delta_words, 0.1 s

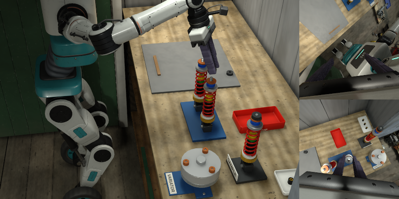R 212 829 1221, 32 94 -12, -37 1 -93, 29. L -125 657 1784, -22 91 -36, -36 -42 -83, 128. Base. Camera 1124, 0 62 78, 100 1 0

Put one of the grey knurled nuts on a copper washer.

R down 10 near 2 tipaway 0 close 29 L right 0
